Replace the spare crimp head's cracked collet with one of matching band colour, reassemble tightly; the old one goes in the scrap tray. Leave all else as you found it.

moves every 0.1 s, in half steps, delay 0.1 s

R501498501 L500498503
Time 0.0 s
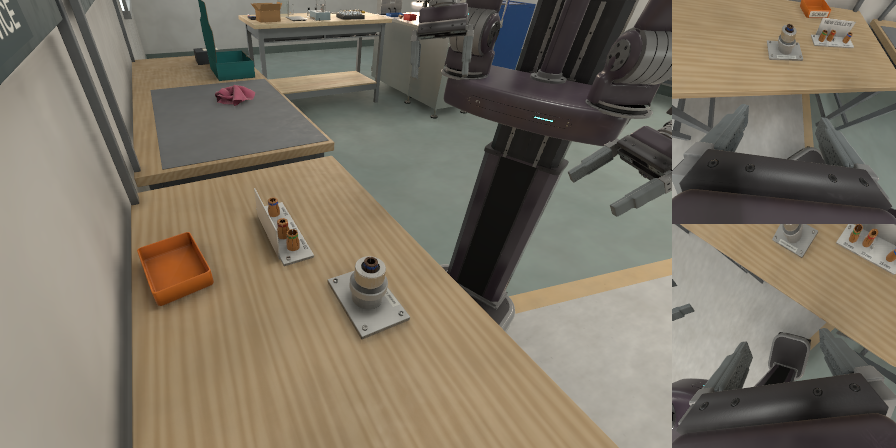C538 R558551446501591458407516533094e596458511 L616581379425565490483495598094e661477405

B502502499
B507506495
R499500499 L500500497 B515511490
B523516485
B530522481
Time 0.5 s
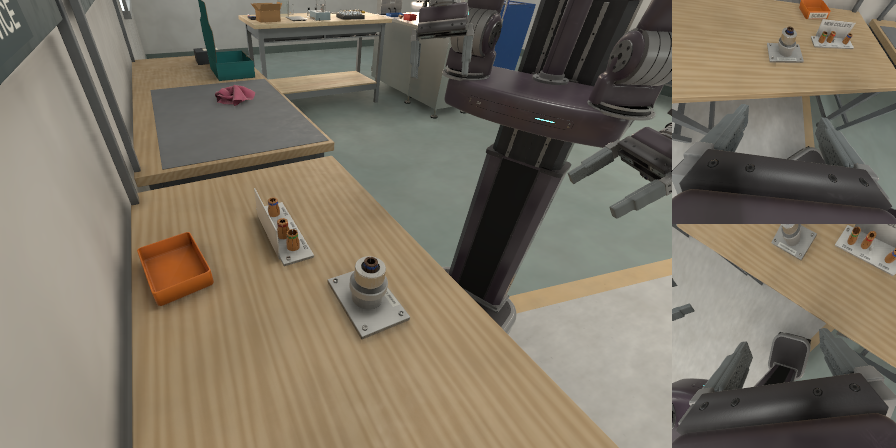C538 R557550443500590457408517535094e596458508 L613580375424565492485496599094e660477401

B536526478
B541530474
B546533470
B550536467
L499500499 B553538466
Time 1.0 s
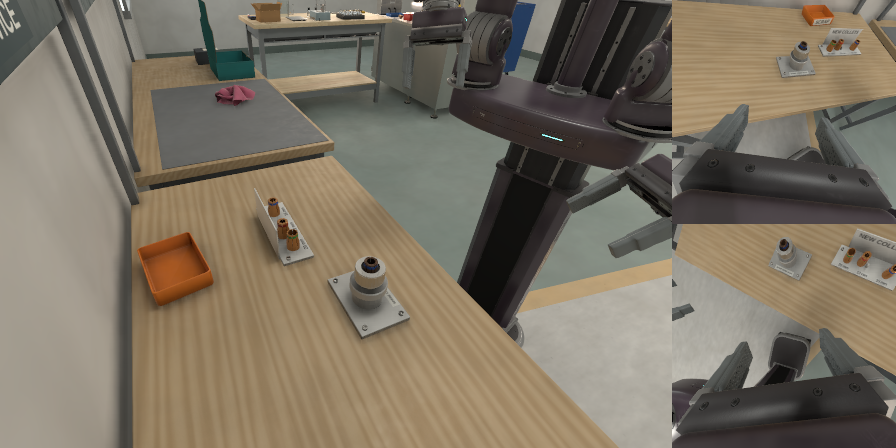C538 R549551424496591458412516544094e594458487 L598581351424565499495495600094e648477375

B555540465
B557540464
B556540465
B555539465
B552538466
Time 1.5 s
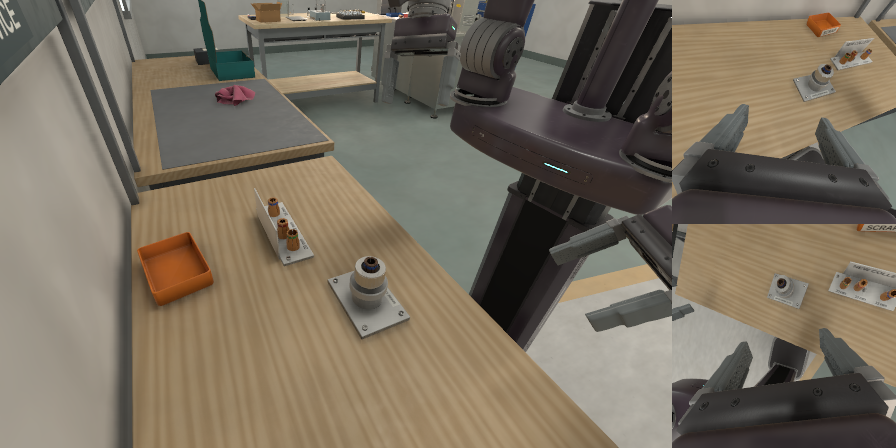C538 R535551399490591459418516556094e588458457 L574581320425565510508495600094e627477338

B549535469
B545532472
B539528475
B533524479
B527520483
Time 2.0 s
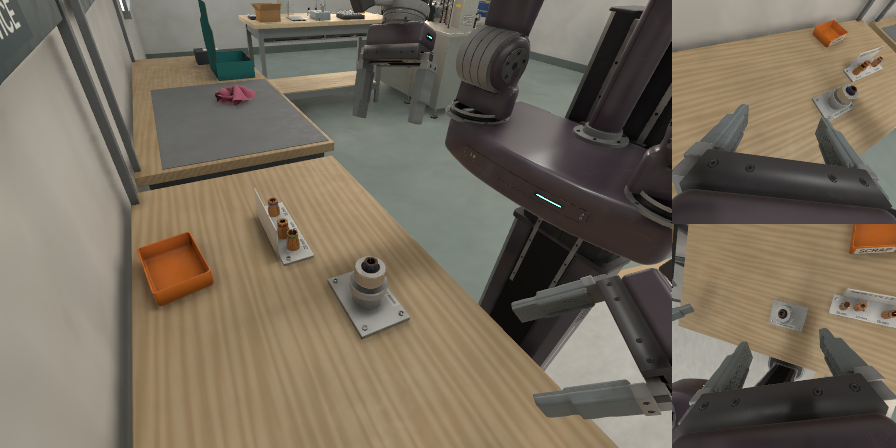C538 R521551381486591460425516564094e580458431 L551581298426565518519495598094e605477309

B519515487
B512509492
hold
hold
hold
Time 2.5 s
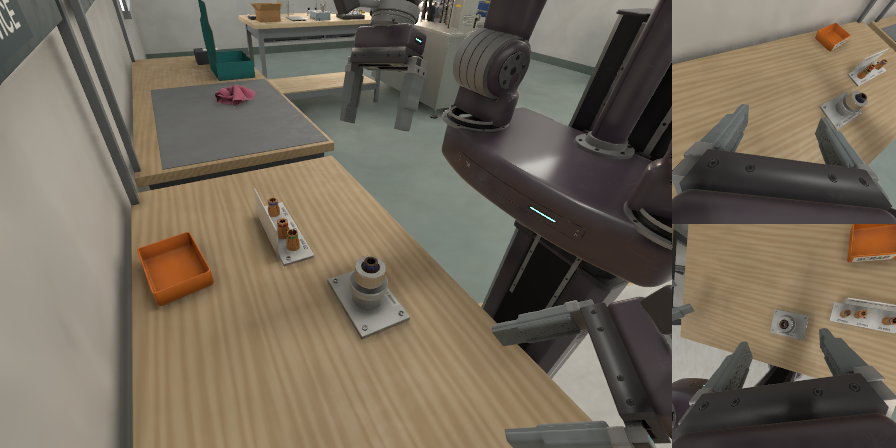C538 R516551376485591461427516567094e576458422 L544581292427565520522495597094e596477299

hold
hold
hold
hold
hold
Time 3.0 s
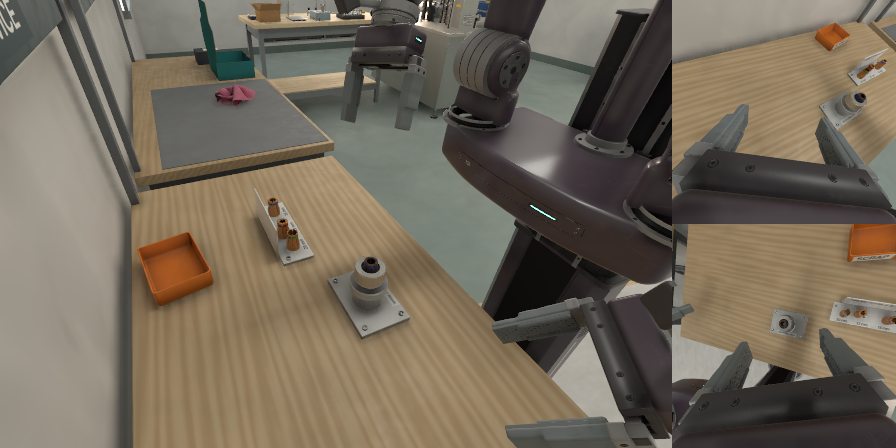C538 R516551376485591461427516567094e576458423 L544581292427565520522495597094e596477299

hold
R501500503
R500504500498500499500
R500510500495498496500
R498518499494496495500
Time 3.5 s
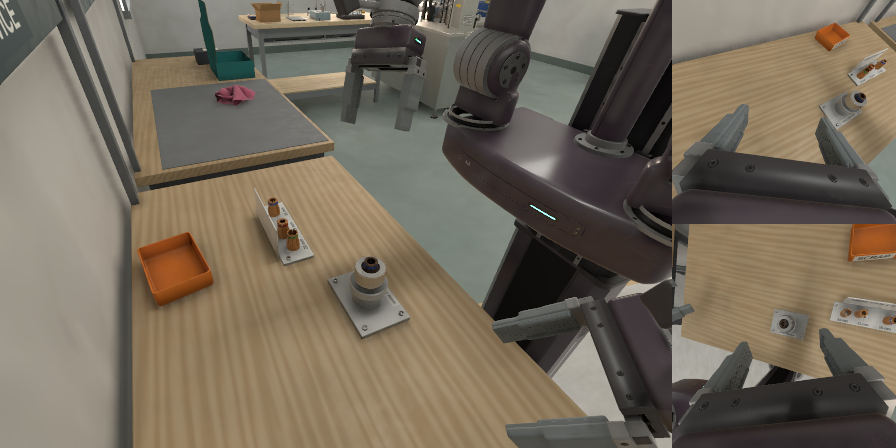C538 R516551376485590460427518566094e576458422 L544581293427565520522495597094e596477299

R496526498489496495500
R492532498484498497500
R484538501483500499500e459516489 Le498500499
R477542507481502502500
R470546512481504507500
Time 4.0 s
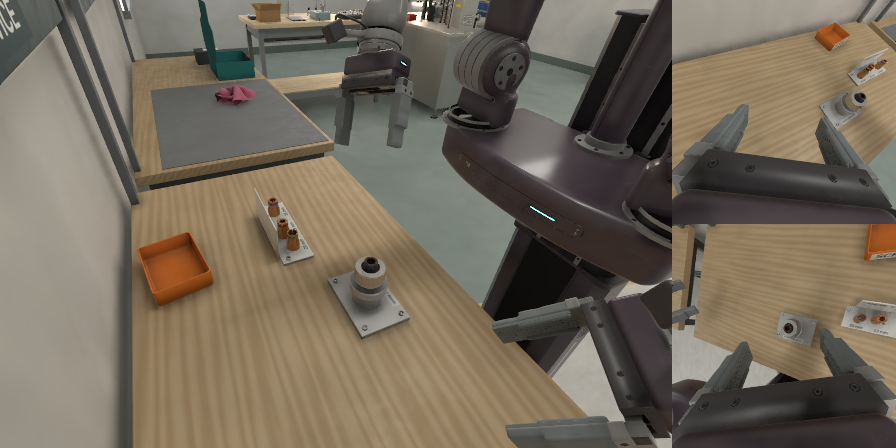C538 R514560376490585449427528562094e566460419 L544581293427565520522495597094e596477299

R463552522483510512500
R459558536487514518500
R458564551492518521500
R461568564501522522500
R470570572508522521500
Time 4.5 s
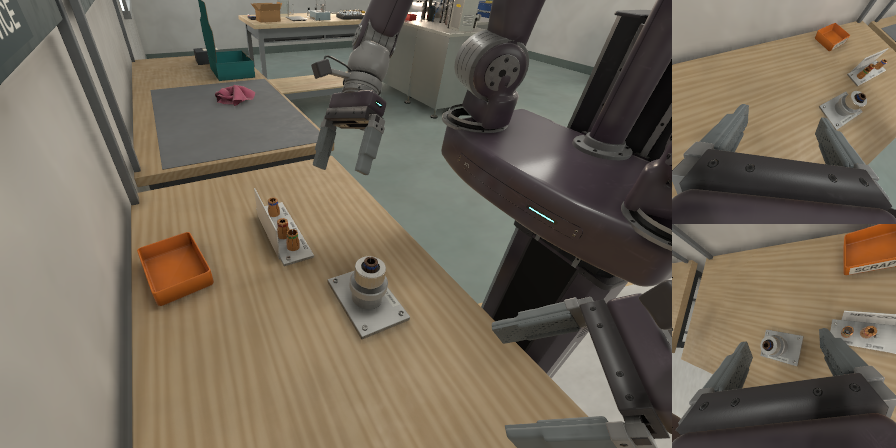C538 R503576385473576441430526567094e551469420 L544581293427565520522495597094e596477299

R481572577514522518500e461542522
R494570579518522513500
R505566575522518510500e475540521
R511556565521516508500e485534517 Le498500499
R515544553518512504500e494528513 Le496498498
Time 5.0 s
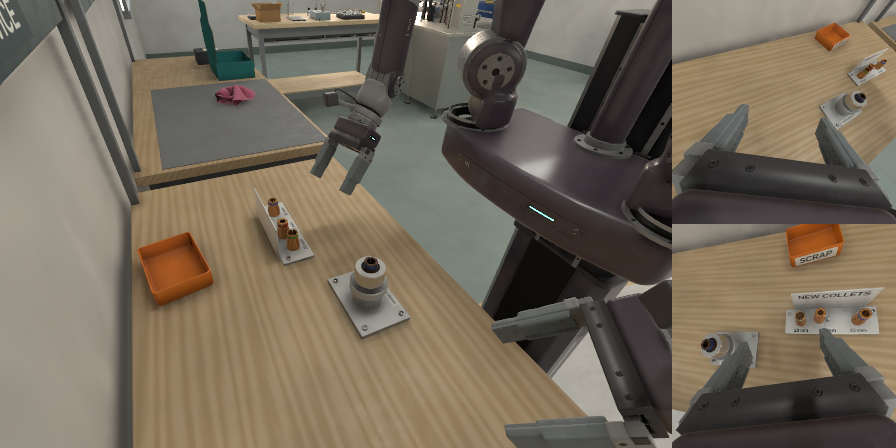C538 R500595405453578459441508581094e542482427 L544581293427565520522495597094e596477299

R515532538515508501500
R511518523509506500500
R505506509
R501500503
hold
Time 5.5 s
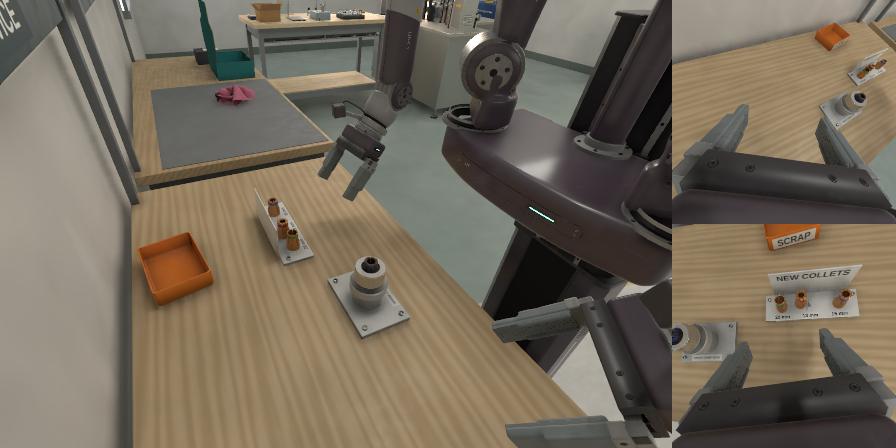C538 R502601412450581468446500584094e541487429 L544581293427565520522495597094e595477298

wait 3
R502498501
hold
R502498501
R502498501
hold
hold
L501500503497504501500
L498500510493514501500
L492502521484528501500
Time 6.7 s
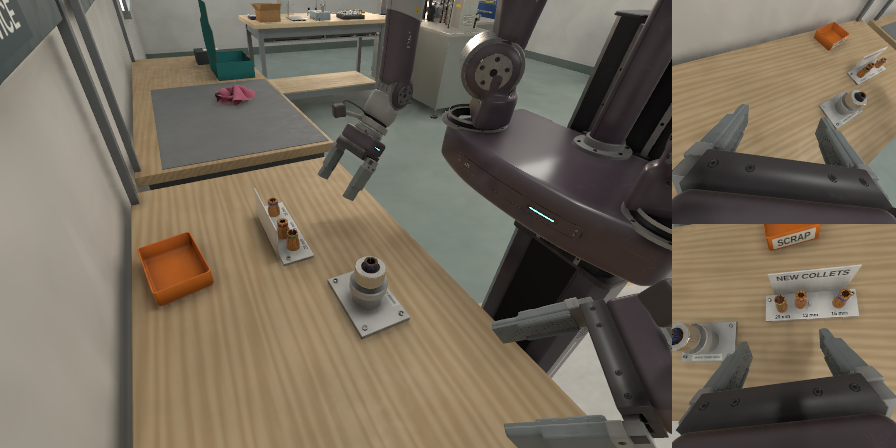C538 R502601412450581468446500584094e541486429 L544581293427565521525497597094e595477298

L487506532474544503500
L485510542465560508500
L485512550459574512500
L486514558453588515500
L486516562448604522500
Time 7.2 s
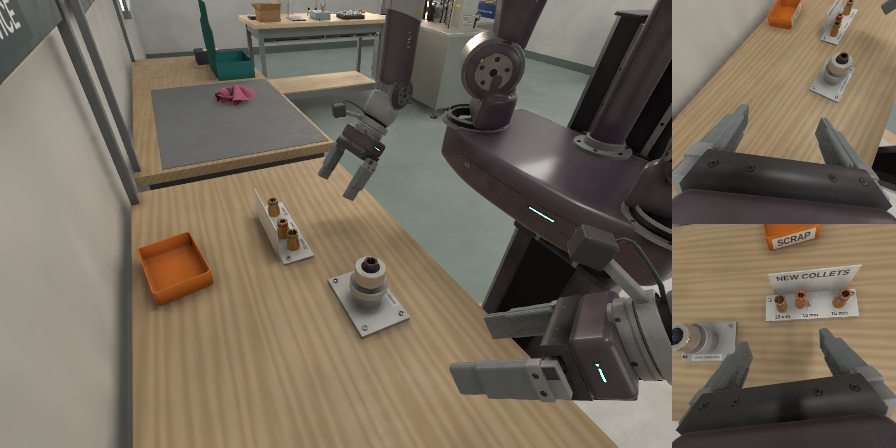C538 R502601412450581468446500584094e541487429 L540584304438569537570526567094e590478300

L489520566445616527500
L494522565444626534500
L496522565444638540500
L497524563447648546500e449506533
L496526560452656550500
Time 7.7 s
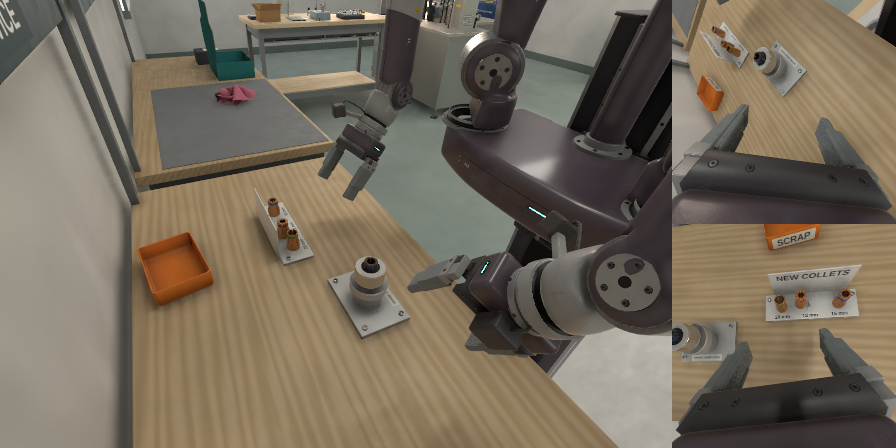C538 R502601412450581468446500584094e541486429 L537590321472580552563557447094e580481308

L493524552458660551500
L490524549465664552500
L485520546472664551500
L481518544475666548500
L475516544479662545500
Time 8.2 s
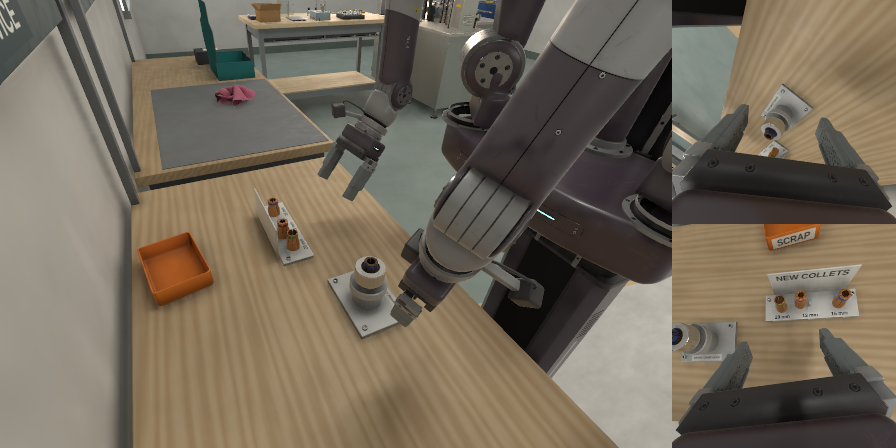C538 R502601412451581468446500584094e541486429 L534597335505592539423528443094e568485320

L470512545485654542500
L467508546488646534500
L467506546488638530500
L469504547488626525500
L472500546490610522500
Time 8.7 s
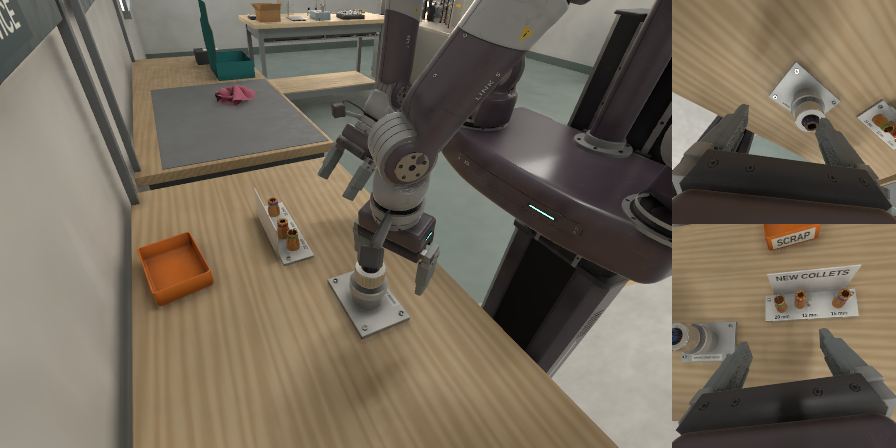C538 R502601412451581468446500584094e541486429 L525600348509599512428498569094e562488336

L475498544492594518500
L478498538493578514500
L483498532495562511500
L490498522497542507500
L497498512498522504500
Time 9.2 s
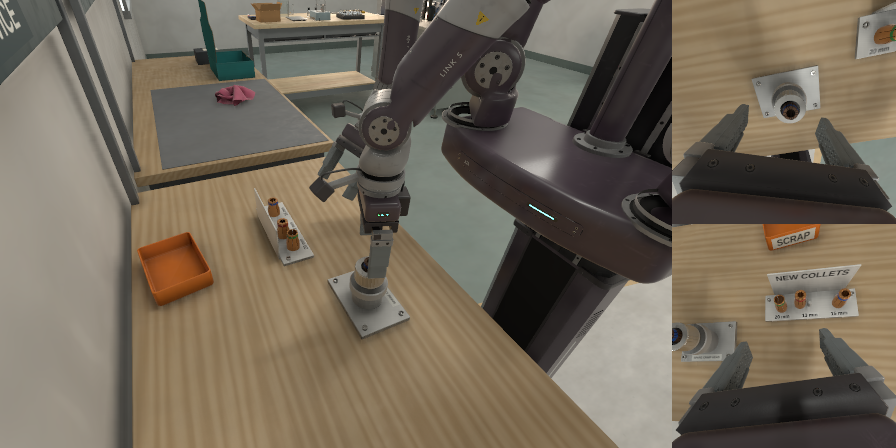C538 R502601412451581468446500584094e541486429 L519600358501600501498499600094e562490347

L501498503499508502500
L503500499
hold
hold
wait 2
L504496497
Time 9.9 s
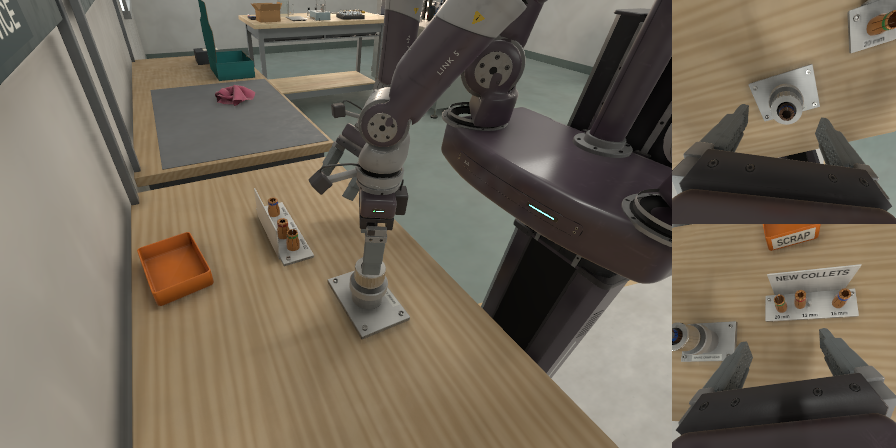C538 R502601412451581468446500584094e541486429 L518601359500600500504500600094e562490348

L505496498
hold
hold
hold
L505522503500502500500
L510546507500504500480
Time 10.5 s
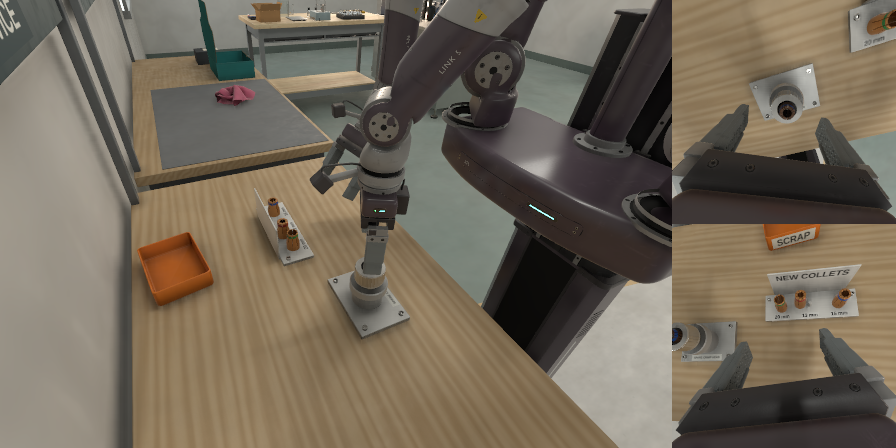C538 R502601412451581468446500584094e541486429 L519600359500600500504500600094e562489348

L508562506
L505566504500502500479
L504556502
L503538499
L504518497
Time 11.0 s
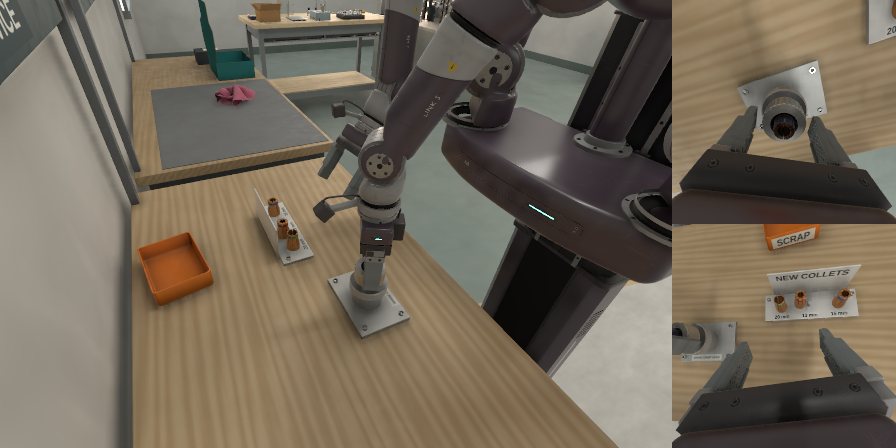C538 R502601412451581468446500584094e541486429 L520616361501600500506500600072e556500351

hold
hold
L503498499502500501460
L502498501500500500460
L503498499500500500460
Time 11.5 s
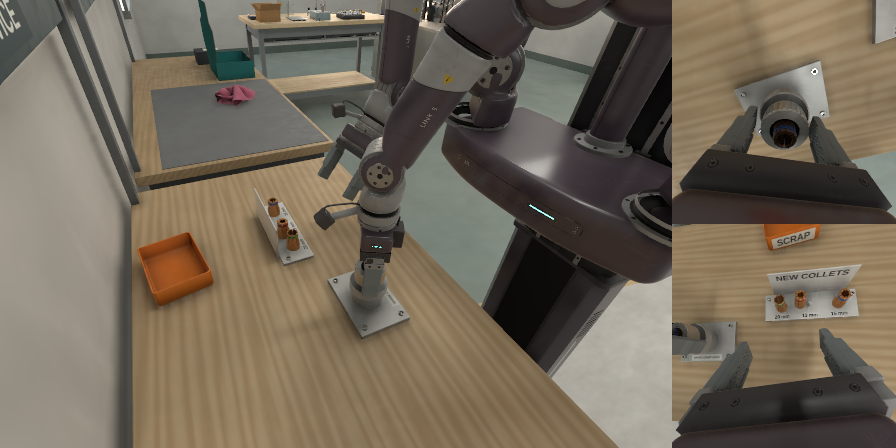C538 R502601412451581468446500584094e541486429 L520618360500600500506500600061e555501351

L503498499500500500490
L503498499500500500490
L503498499500500500490
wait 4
L503498499500452500500
L503498499500406500500
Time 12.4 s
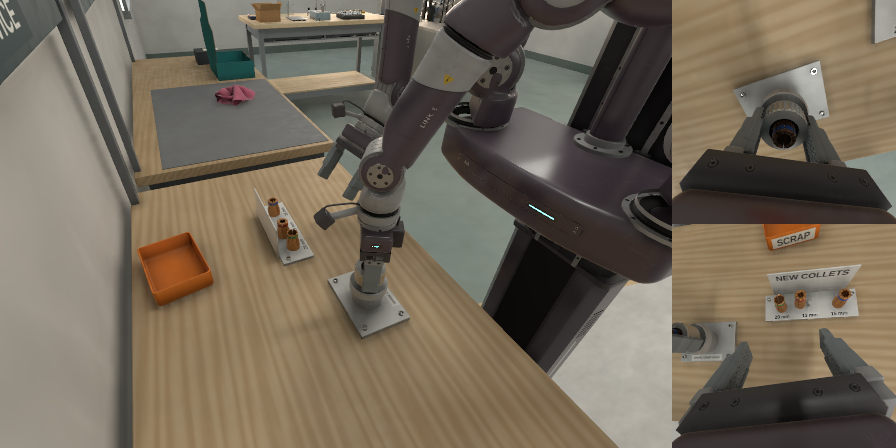C538 R502601412451581468446500584094e541486429 L520618361500600500506500600054e555501351

L503498499500388500500
L503498499500388500500
L503498499500390500500
L504498497502390501500
L504498497502390501500
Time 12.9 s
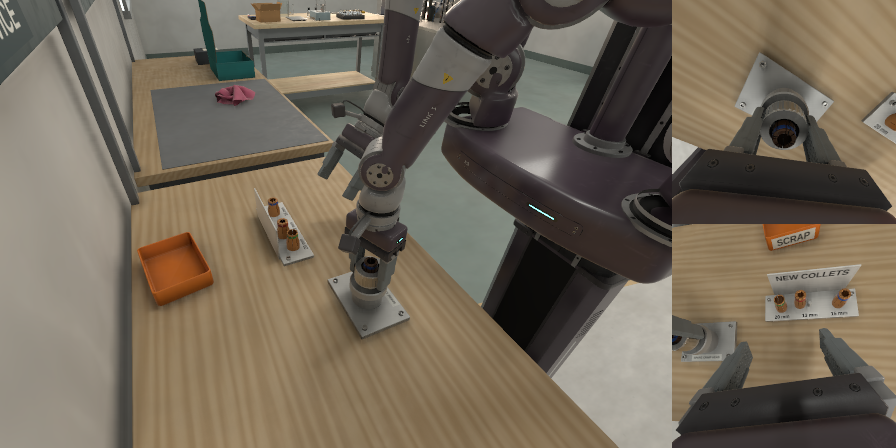C538 R502601412451581468446500584094e541486429 L520618361500600500421500561054e555501351

L504498497502388501500
L504498497502388501500
L504498497502388501500
L504498497502390501500
L504498497502390501500
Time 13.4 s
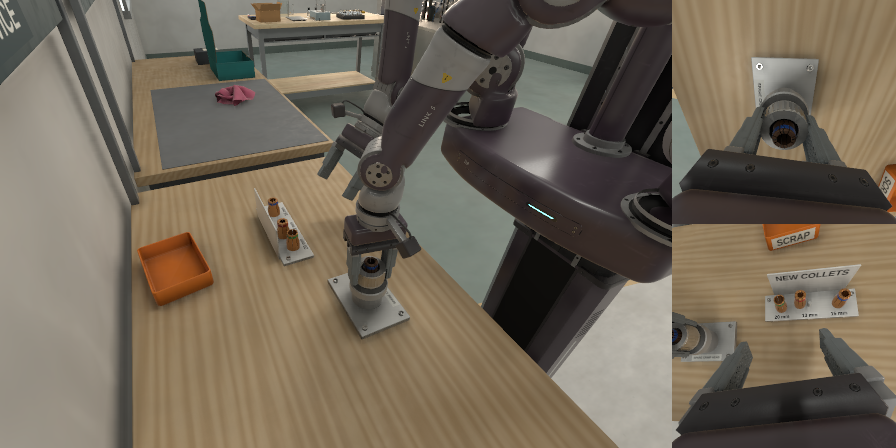C538 R502601412451581468446500584094e541486429 L520618361500600500407500462054e555501351

L504498497502388501500
L504498497502388501500
L505498498502390501500
L505498498502390501500
L505498498502388501500
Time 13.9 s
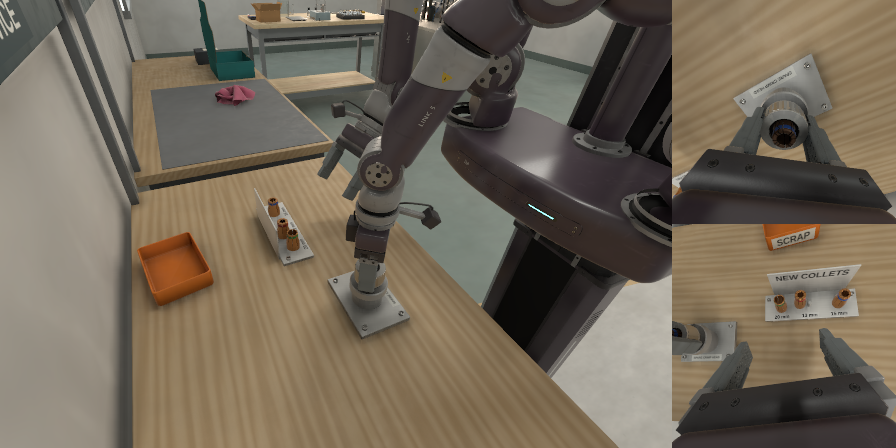C538 R502601412451581468446500584094e541486429 L520618361500600500486500401054e555501351

L505498498502388501500
L504498500502390501500
L504498500502390501500
L504498500502388501500
L504498500502388501500
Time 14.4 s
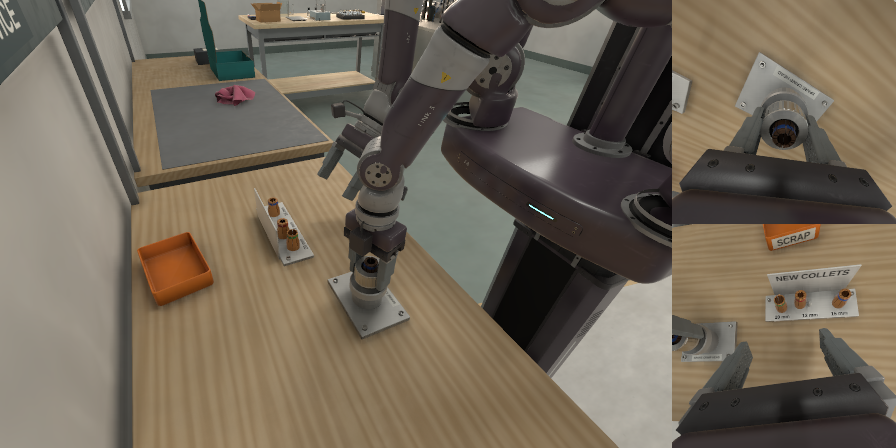C538 R502601412451581468446500584094e541486429 L520618360501600499579499438054e555501351

L504498500501390503500
L503498499501390503500
L503498499501388503500
L503498499501390503500
L503498499501388503500
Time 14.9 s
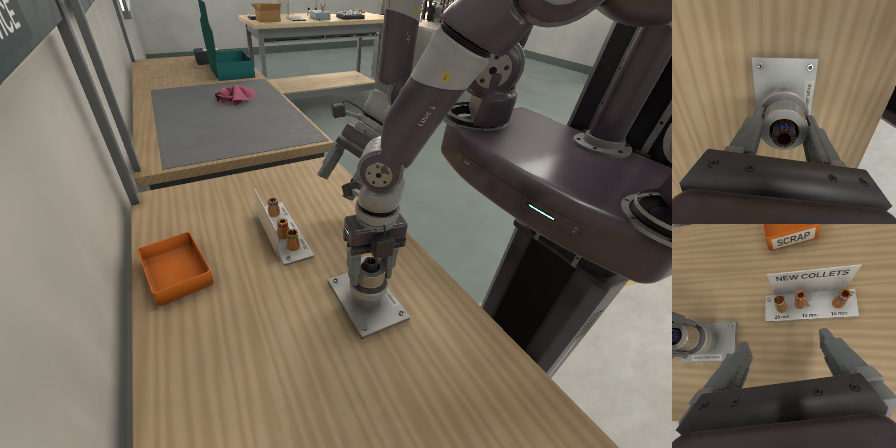C538 R502601412451581468446500584094e541486429 L520618360501600500593499537054e554501351

L503498499501396503500
L503498499499436502500
L503498499499478502500
hold
hold
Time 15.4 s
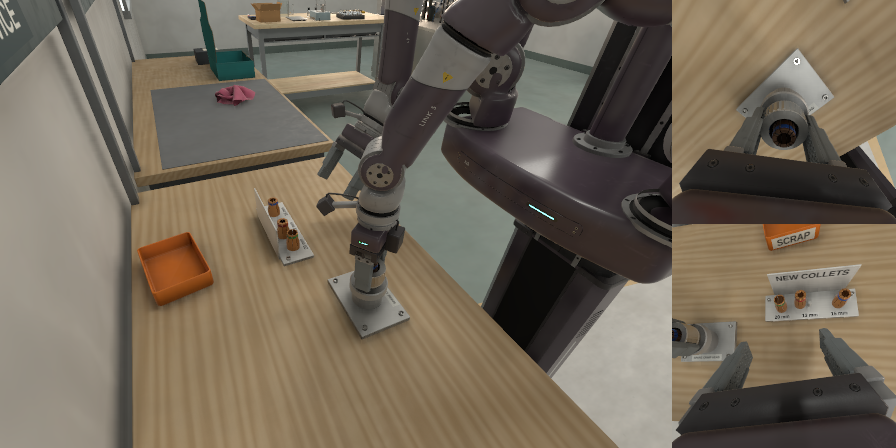C538 R502601412451581468446500584094e541486429 L520618361501600500546500589054e555501351

L503498499499500502512
hold
hold
hold
L501498498500524500500
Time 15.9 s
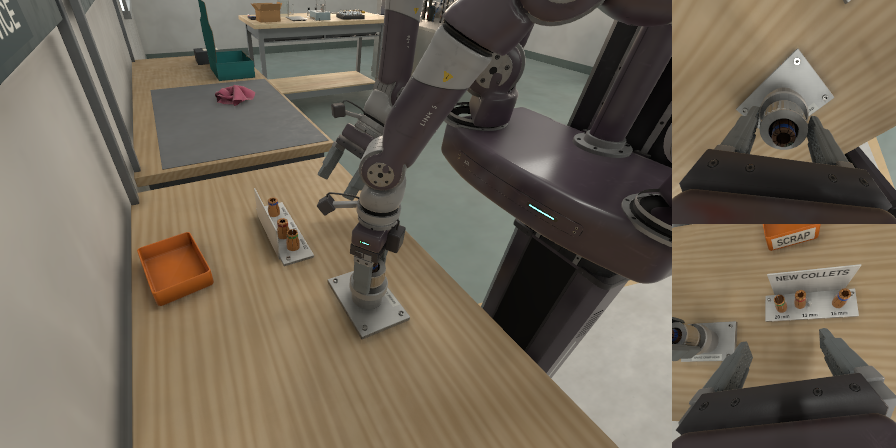C538 R502601412451581468446500584094e541486429 L520618361500600500546500589066e555501351

L501498498500568500500
L503498499500600500500
L503498499500610500500
L503498499500608500500
L503498499500608500500
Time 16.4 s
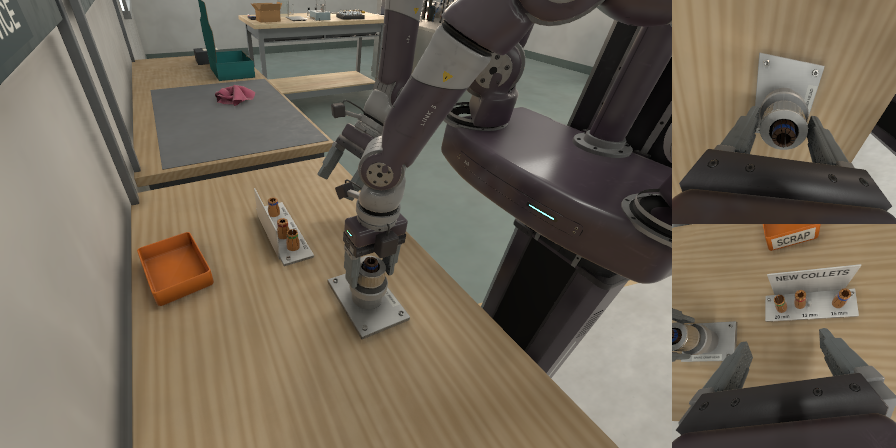C538 R502601412451581468446500584094e541486429 L520618361500600500594500533066e555500351

L503500499500608500500
L503500499499610502500
L503498499499610502500
L503498499500610500500
L503498499500608500500
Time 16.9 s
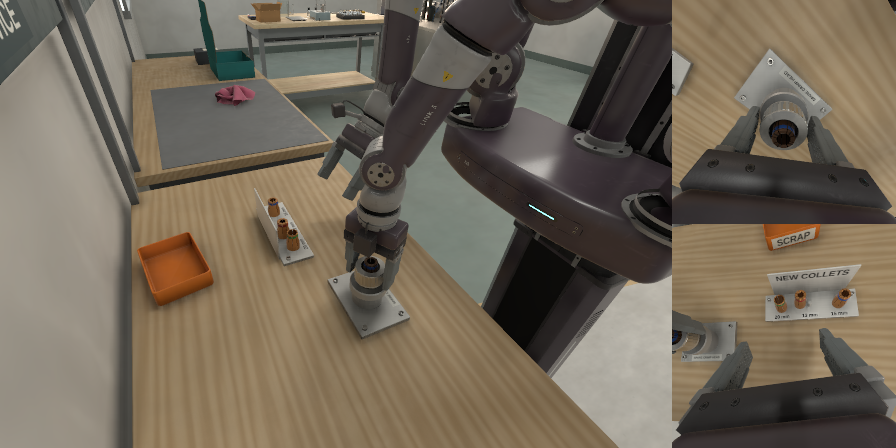C538 R502601412451581468446500584094e541486429 L520618361500600500577500436066e555500351

L503498499500608500500
L503498499498610499500
L503498499497610501500
L503500499499608502500
L504500497500608500500
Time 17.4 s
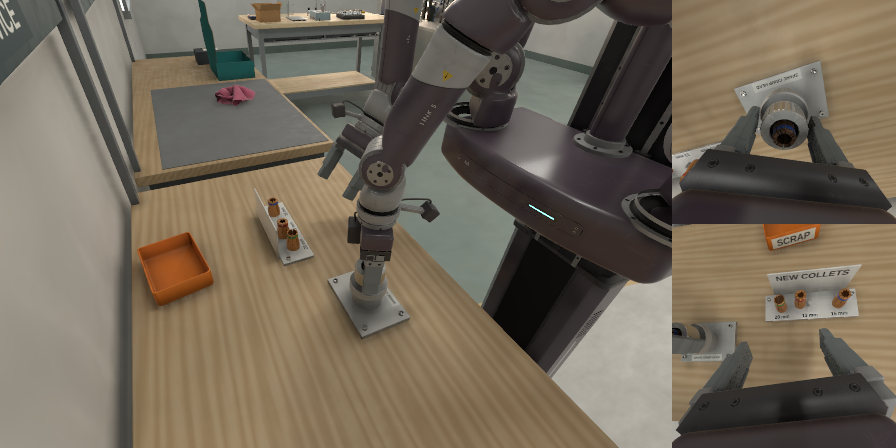C538 R502601412451581468446500584094e541486429 L520618361500600500485500401066e554500351

L504498497500610500500
L503498499500610500500
L503498499498608499500
L503498499497608501500
L501498498499610502500
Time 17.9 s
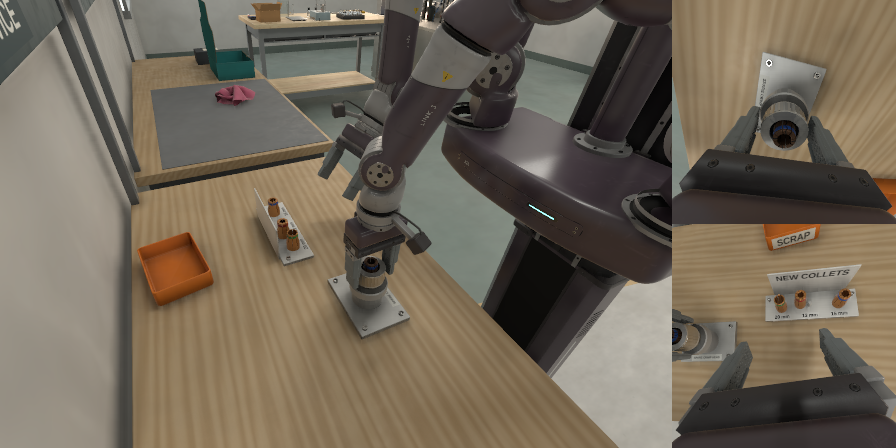C538 R502601412451581468446500584094e541486429 L520618360501600500407500462066e554500351

Re498500499 L501498498500610500500e505504498
L503500499500584500500
L503498499500540500500
hold
hold
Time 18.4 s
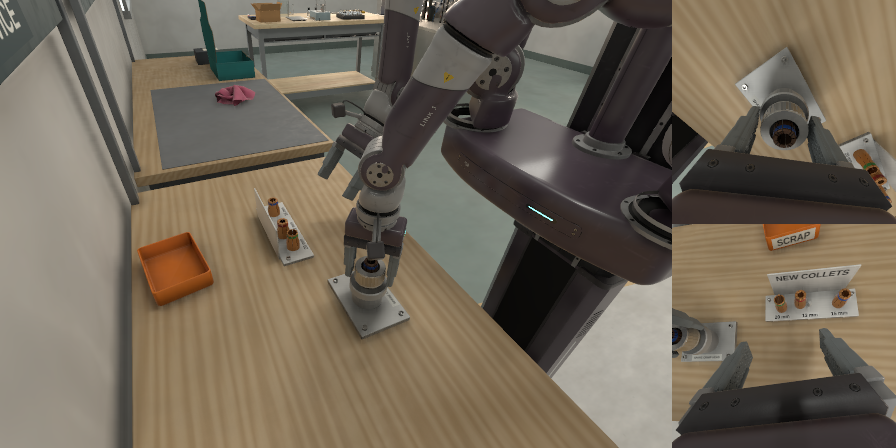C538 R502601412451581468446500584094e540486429 L520618360500600500405500530066e555501351

L503500499500500500460
L503500499500500500460
L503498499500500500460
L503498499500500500490
L503498499500474500490
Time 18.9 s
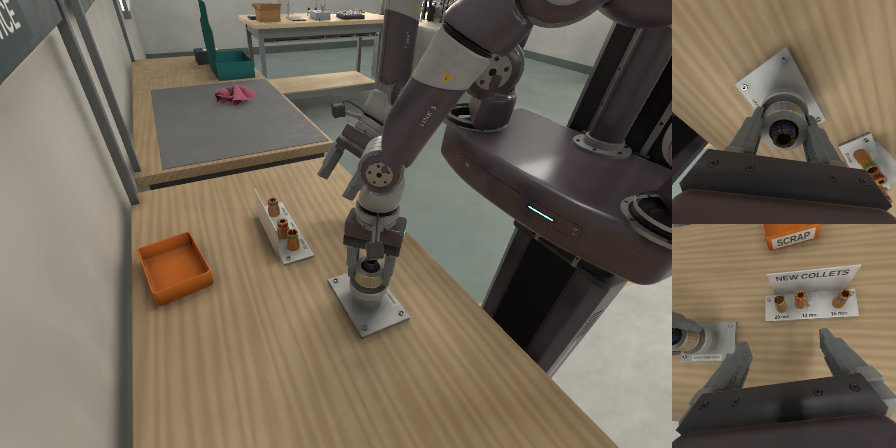C538 R502601412451581468446500584094e540486429 L520618360501600500405501530054e555501351

L503498499502432501490
L503498499502402501500
L503498499502392501500
L503498499502390501500
L503498499502390501500
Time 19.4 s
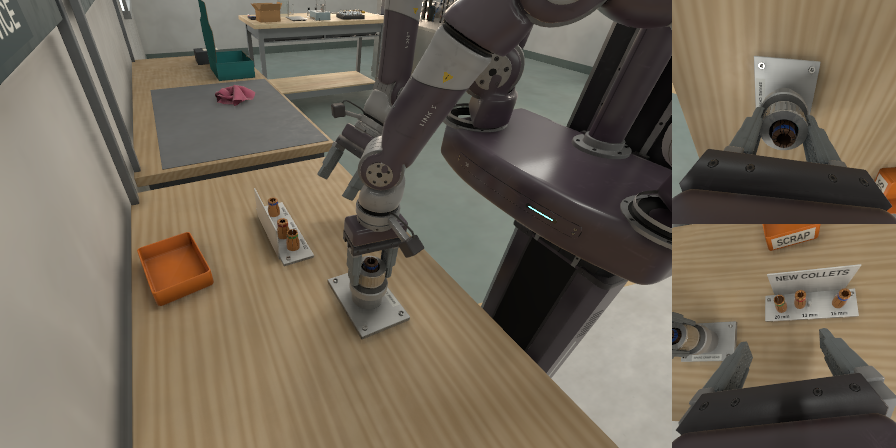C538 R502601412451581468446500584094e540486429 L520618360500600500409500458054e555501351

L503498499502390501500
L503498499502390501500
L503498499502392501500
L503498499502392501500
L503498499502390501500
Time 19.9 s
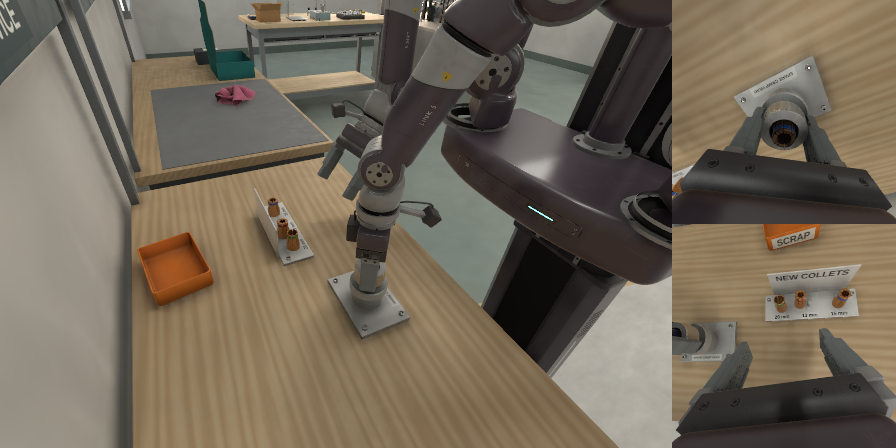C538 R502601412451581468446500584094e540486429 L520618361501600500490500401054e555501351

L503498499502390501500
L503498499502390501500
L503498499502390501500
L503498499502390501500
L503498499501392503500
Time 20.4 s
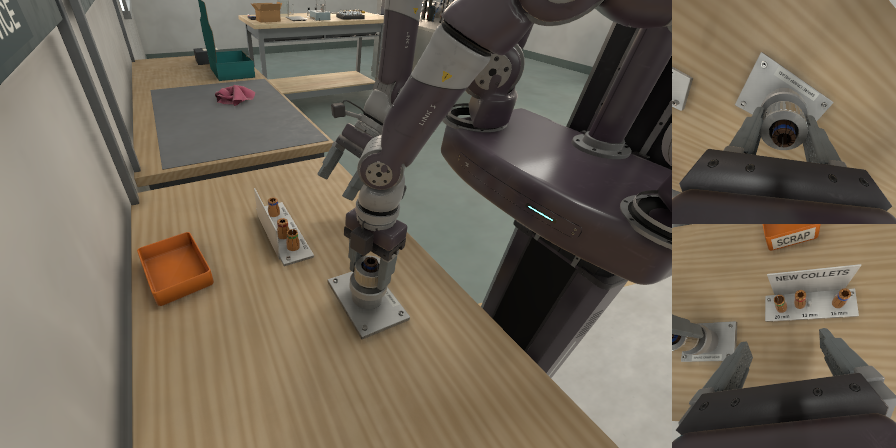C538 R502601412451581468446500584094e540486429 L520618361501600500580499441054e555501351

L503498499501390503500
L504498497501390503500
L504498497501392503500
L504498497501392503500
L504498497501390503500
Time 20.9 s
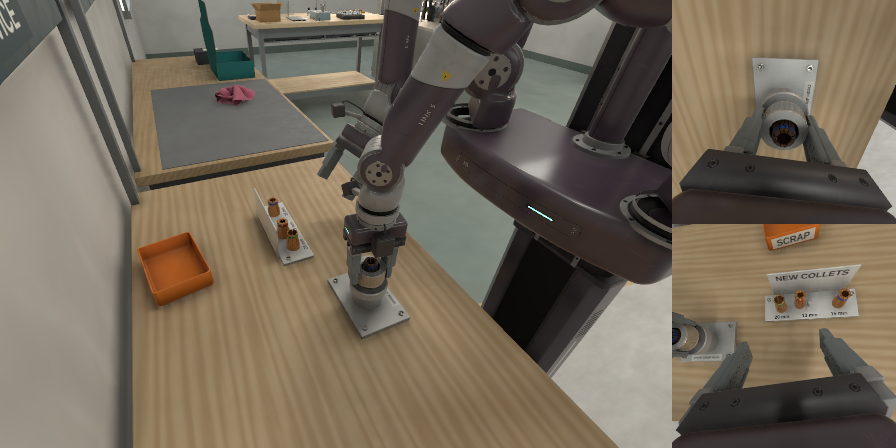C538 R502601412451581468446500584094e540486429 L520617361501600500592499538054e554500351

L504498497501390503500
L504498497500414500500
L504498497500460500500
hold
hold
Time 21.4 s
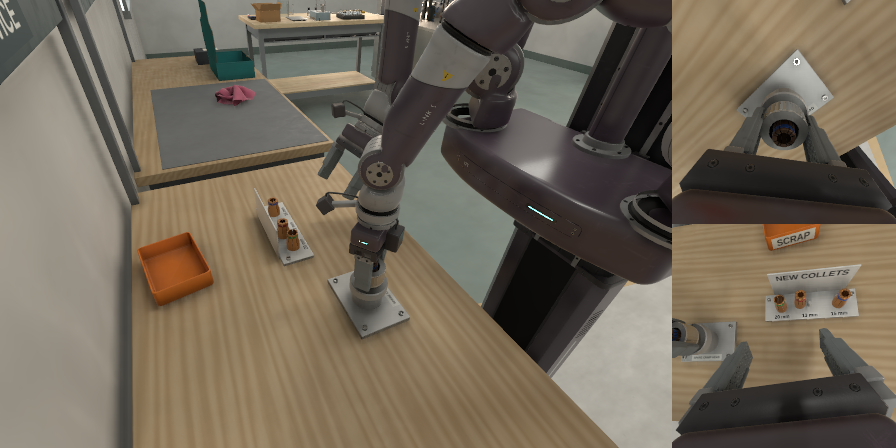C538 R502601412451581468446500584094e540486429 L520617361500600500546500589054e554500351

L504498497499500502512
hold
L503498499
hold
L502498501500508500500
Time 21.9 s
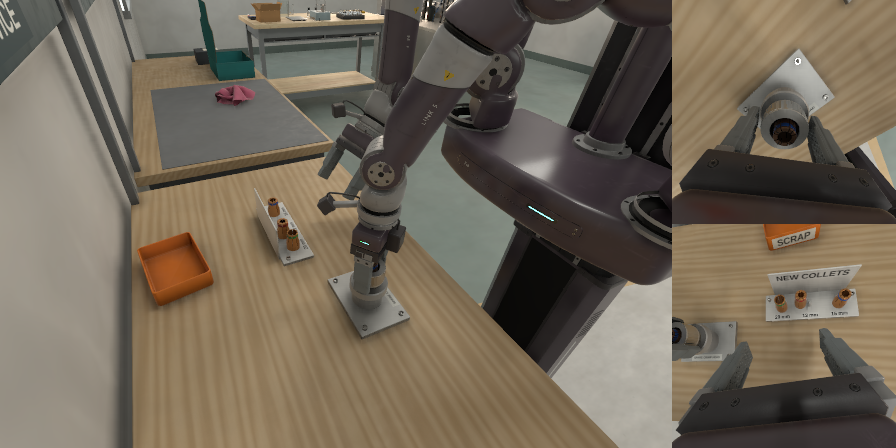C538 R502601412451581468446500584094e540486429 L520617360500600500546500589066e555500351

L502498501500546500500
L503498499500586500500
L503498499500606500500
L503498499500610500500
L503500499500610500500
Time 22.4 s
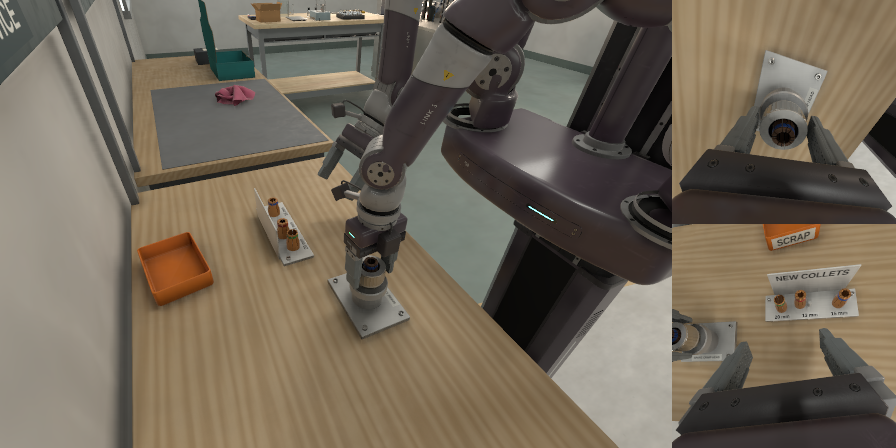C538 R502601412451581468446500584094e540486429 L520617361500600500590500543066e555500351

L503500499500608500500
L501498498500608500500
L501498498500610500500
L503498499499610502500
L503498499499608502500
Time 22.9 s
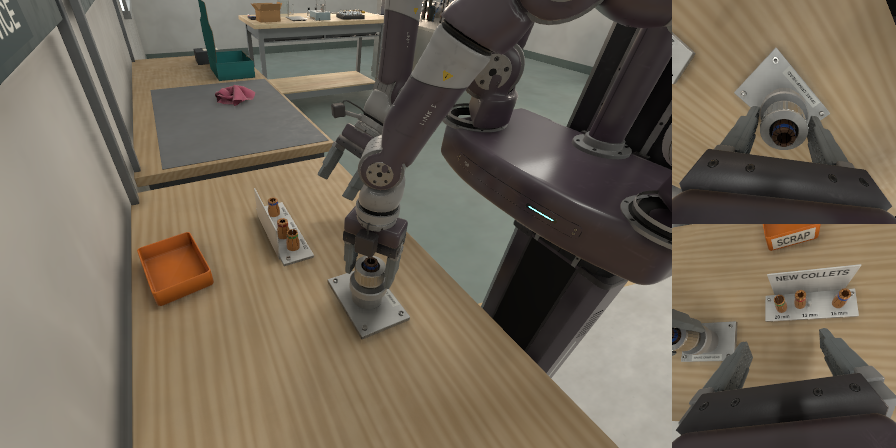C538 R502601412451581468446500584094e540486429 L520617361500600500583500444066e554500351

L503498499500608500500
L504498497498608499500
L504498497498610499500
L503500499500610500500
L503500499500608500500
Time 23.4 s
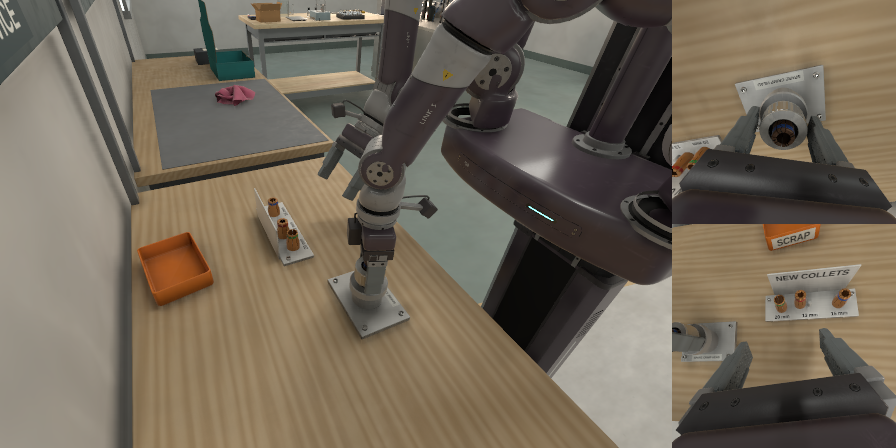C538 R502601412451581468446500584094e540486429 L520617360500600500495500400066e554500351

L503498499499610502500
L503498499499610502500
L503498499500610500500
L503498499498610499500
L503498499499608502500
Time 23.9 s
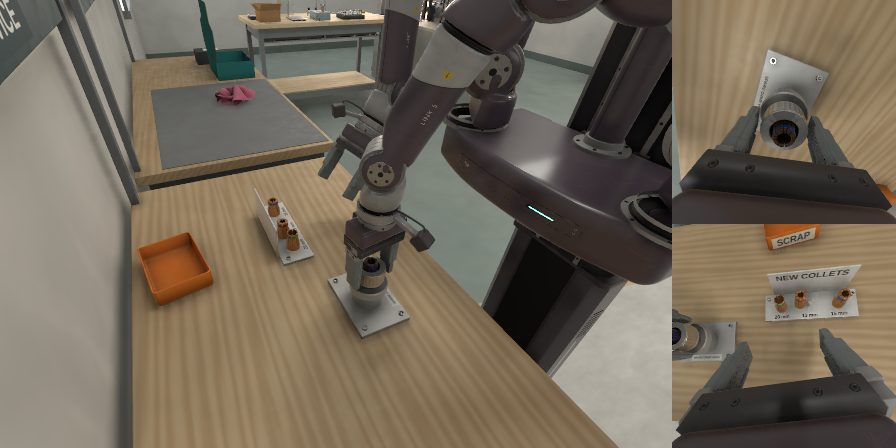C538 R502601412451581468446500584094e540486429 L520617360500600500412500453066e554500351

L503500499500608500500
L503500499500602500500
L503498499499564502500
hold
L503498499500502500500
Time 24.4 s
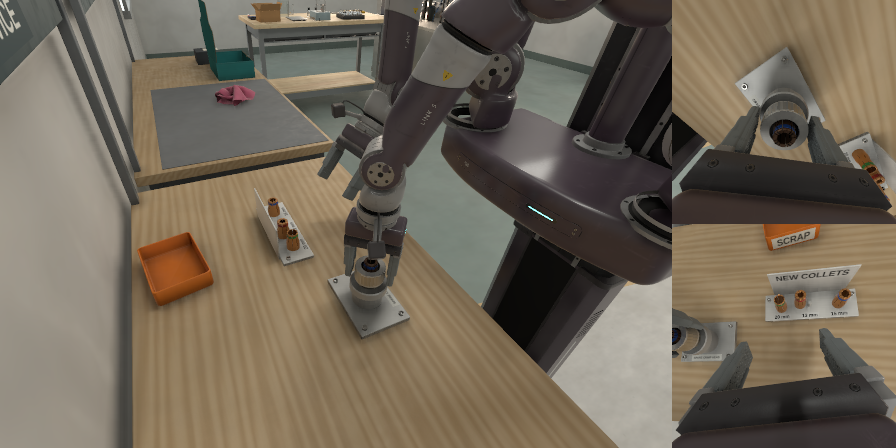C538 R502601412451581468446500584094e540486429 L520617361500600500405500530066e554500351

L503498499500500500460
L503498499500500500460
L503498499500498500460
L504498497500498500490
L504498497500492500490
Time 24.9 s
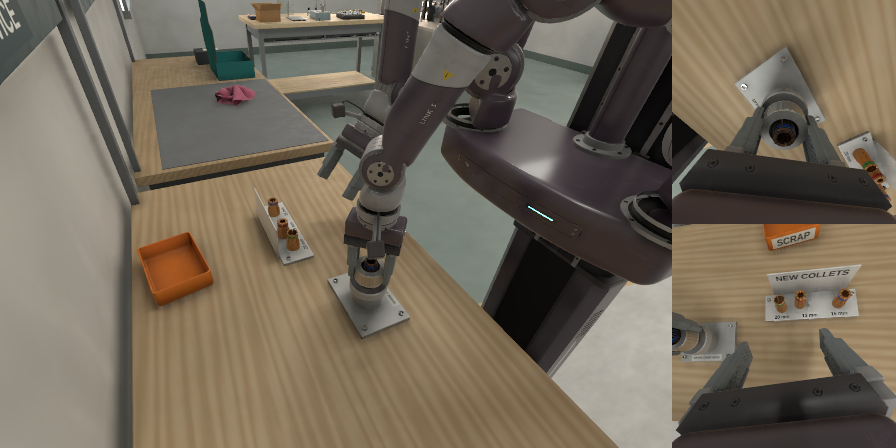C538 R502601412451581468446500584094e540486429 L520617361500600500405500530054e554500351

L503498499500454500490
L503498499500414500500
L503498499500396500500
L503498499502392501500
L503498499502390501500
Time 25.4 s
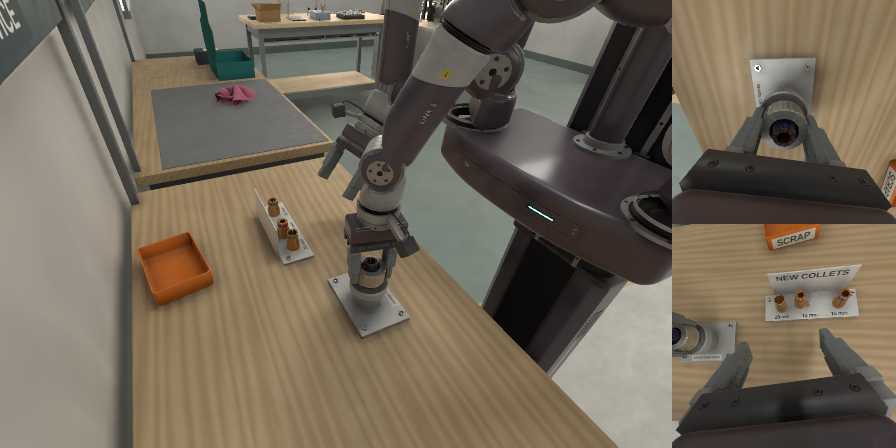C538 R502601412451581468446500584094e540486429 L520617361500600500405500467054e554500351

L503498499502390501500
L503498499502390501500
L503498499502390501500
L503498499502392501500
L503498499502390501500
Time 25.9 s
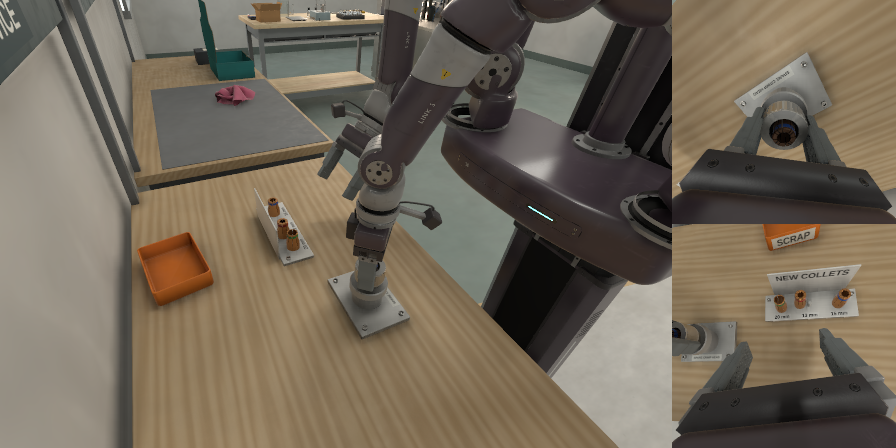C538 R502601412451581468446500584094e540486429 L520617361500600499480499402054e554500351

L503498499504390502500
L503498499504392502500
L503498499502390501500
L503498499502390501500
L503498499501390503500
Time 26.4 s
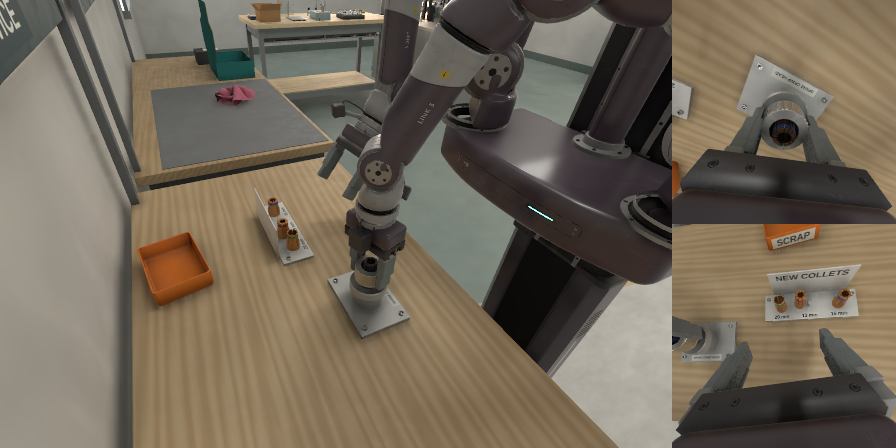C538 R502601412451581468446500584094e540486429 L520617361501600499574499433054e554500351

L503498499501392503500
L503498499501392503500
L503498499501390503500
L503498499501390503500
L503498499501392503500
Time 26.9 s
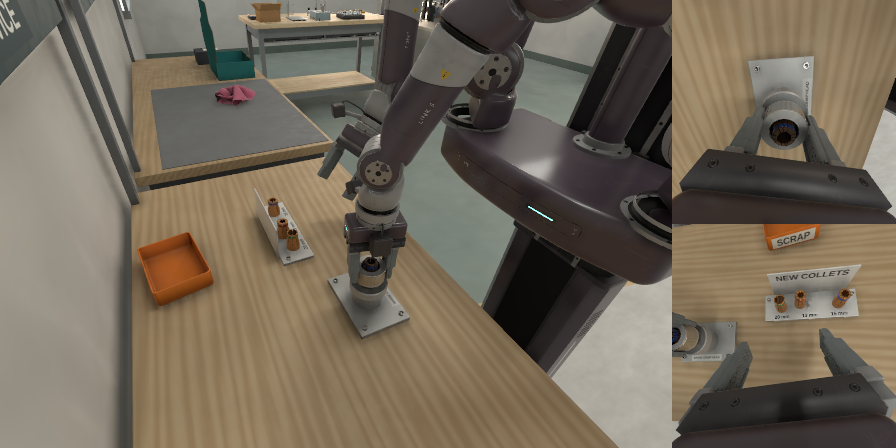C538 R502601412451581468446500584094e540486429 L520617361501600500596499529054e554500351

L503498499501392503500
L503498499499398502500
L503498499499436502500
hold
hold
